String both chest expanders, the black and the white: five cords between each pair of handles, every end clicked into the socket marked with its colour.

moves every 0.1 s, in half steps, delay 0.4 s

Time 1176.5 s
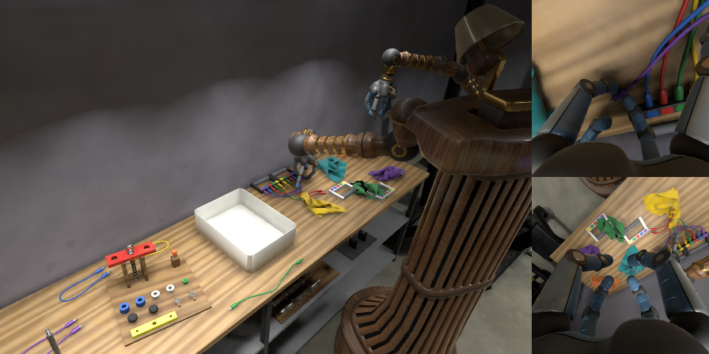C532 R648664674500600500421500562044t500468678i531500679m500531678r468500679e750611691 L571782707500600500466500406163t500648655i519500678m500466632r482500678e547678610

Li488501496r511498497
Lr510498496
Li495500498r504499498
Lr504499499
Li496499498
Li497499499
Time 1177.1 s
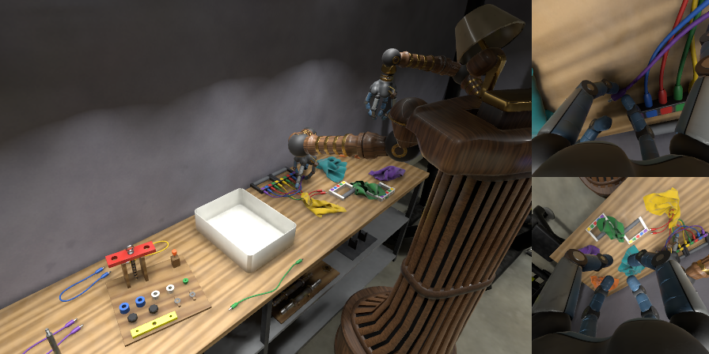C532 R648664675500600500421500562044t500468678i531500679m500531678r468500679e750611691 L570782707500600500466500406163t500648655i515500678m500466632r485499678e547678610

Lr504500499
hold
Li497498498r503500500
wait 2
L504494497r503500499
L504486497r505499498
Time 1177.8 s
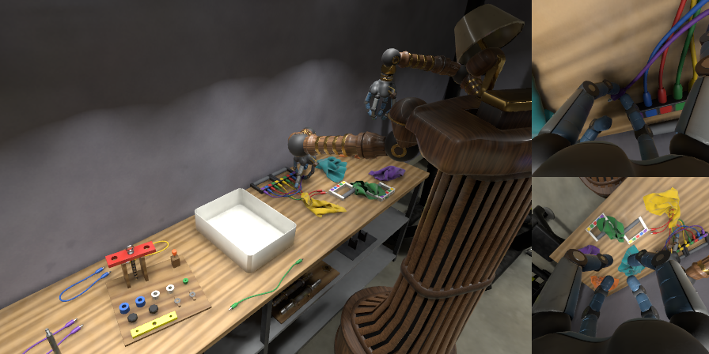C532 R648664675500600500421500562044t500468678i531500679m500531678r468500679e750611691 L570782707500600500466500406163t500648655i516500679m500466632r487499679e547678610

L502478500i494500497r508499497
L502476500i493501497
L502484498i492501497r509499496
Li491501497r509499496
Lr510499496
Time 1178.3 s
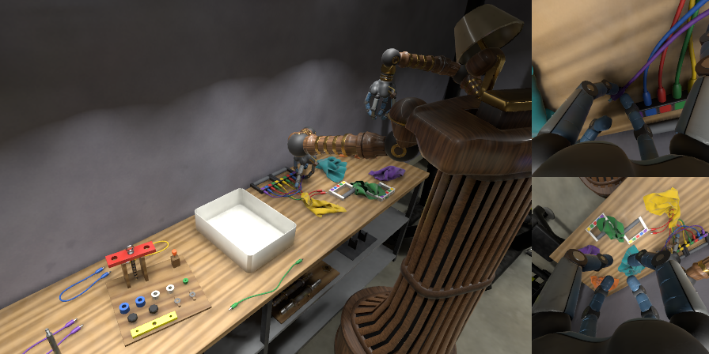C532 R648665675500600500421500562044t500468678i531500679m500531678r468500679e750611691 L570781707500600500466500406163t500648655i517498679m500466632r487499680e547678610

hold
hold
hold
hold
L504488497
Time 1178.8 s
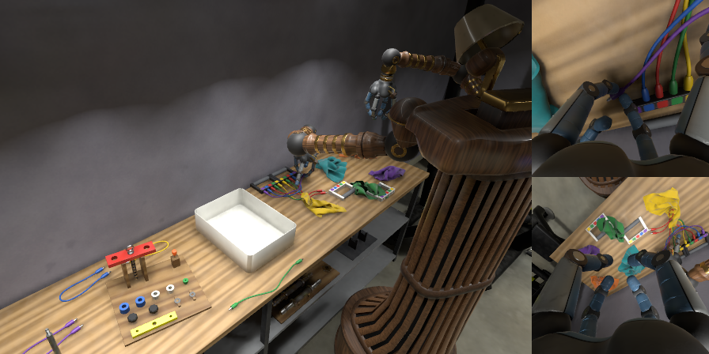C532 R648664675500600500421500562044t500468678i531500679m500531678r468500679e750611691 L570778707500600500466500406163t500648655i516499680m500466632r488497681e546677610

L502478500500500502500
L494472503503504506500e497480507
L484472504506508511500
L475482506509512517500
L469494509511514521500
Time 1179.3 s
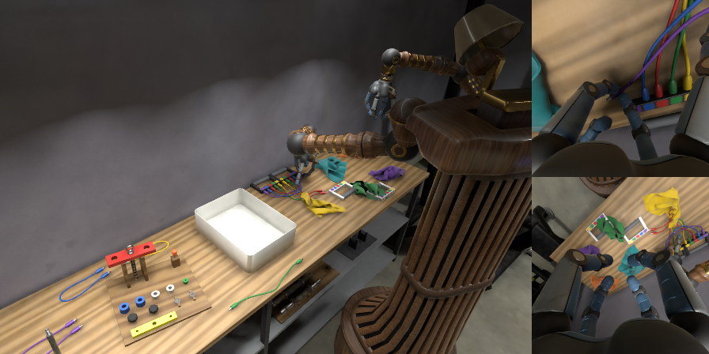C532 R648664675500600500421500562044t500468678i531500679m500531678r468500679e750611691 L570776707500600500466500406163t500648655i517499680m500466632r489497681e546676609

L465500511511514521500
L469500509511514521500
L481504505508510513500
L494508501503504506500
L500506498
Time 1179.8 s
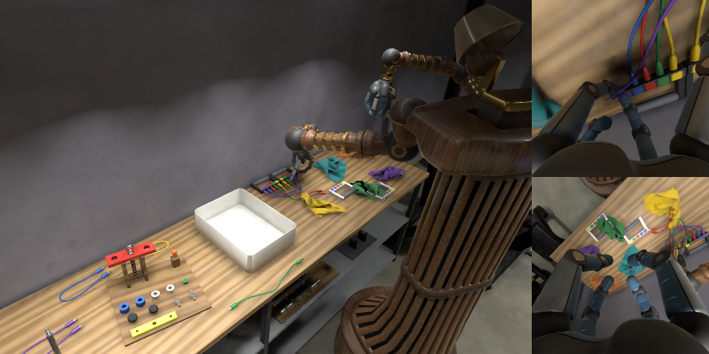C532 R648664675500600500421500562044t500468678i531500679m500531678r468500679e750611691 L561773710485598509456501410163t500648655i517499680m500466632r489497681e543670608

hold
hold
hold
hold
hold
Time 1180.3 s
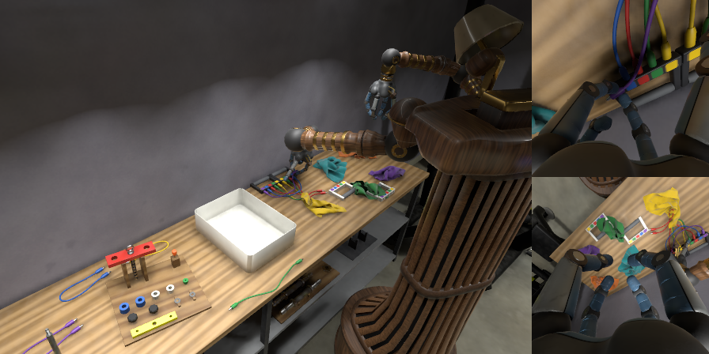C532 R648664675500600500421500562044t500468678i531500679m500531678r468500679e750611691 L558774711479597513452501413163t500648655i517499680m500466632r489497681e543671608

hold
L502498500497498496500
L502498500497496492500
L502500500497496494500
L504502497
L504502497500500502500
L504504497501500504500e508500511
L504506497503500504500e508502513
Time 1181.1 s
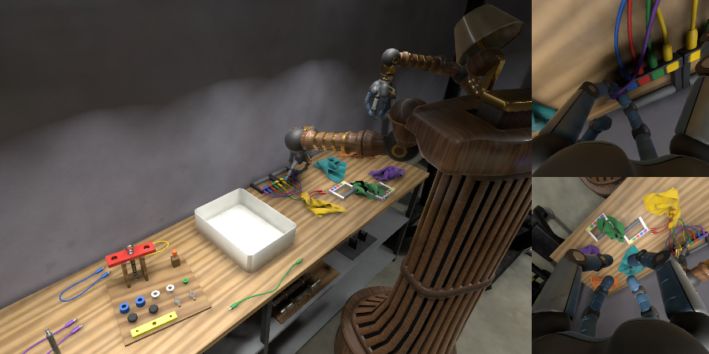C532 R648664675500600500421500562044t500468678i531500679m500531678r468500679e750611691 L558774711482598511453501412163t500648655i517499680m500466632r489497681e543671608

L504508497r510499495
L504510497500500502500
L502510498500500502500
hold
hold
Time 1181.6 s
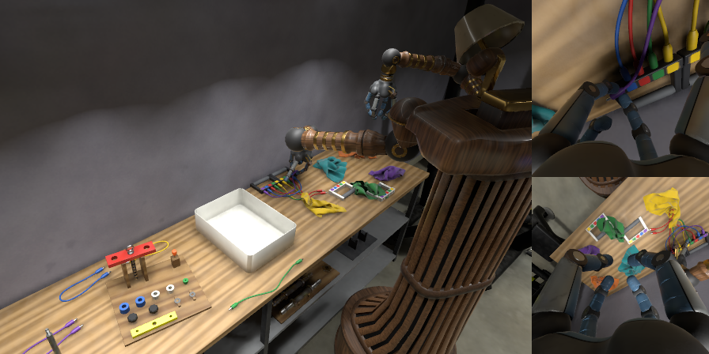C532 R648664675500600500421500562044t500468678i531500679m500531678r468500679e750611691 L558775711480597512454501411163t500648655i516499680m500466632r489497681e543671609

L504512499
hold
hold
L502512498
L502514498
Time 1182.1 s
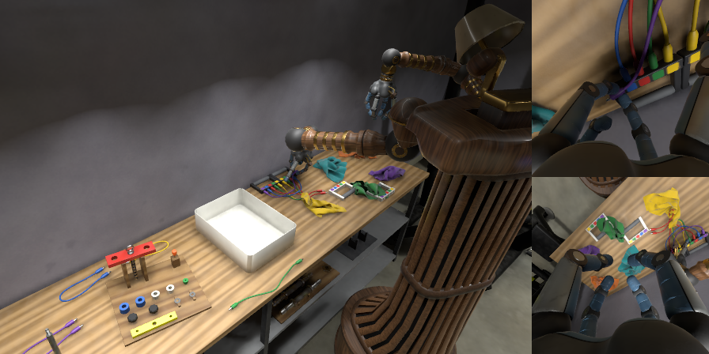C532 R648664675500600500421500562044t500468678i531500679m500531678r468500679e750611691 L558775711480597512454501411163t500648655i516499680m500466632r488496681e543671609

hold
hold
hold
L504502497
L504494497
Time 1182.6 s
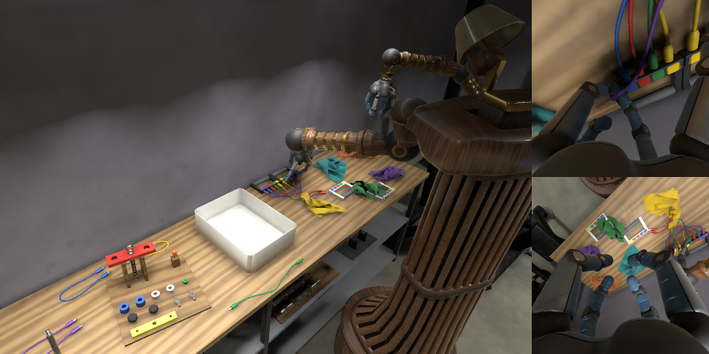C532 R648664675500600500421500562044t500468678i531500679m500531678r468500679e750611691 L558776711480597512454501411163t500648655i516500679m500466632r487496682e543671609

L504488499
L504482499r511500495
L504484497i491500495r510499495
hold
hold
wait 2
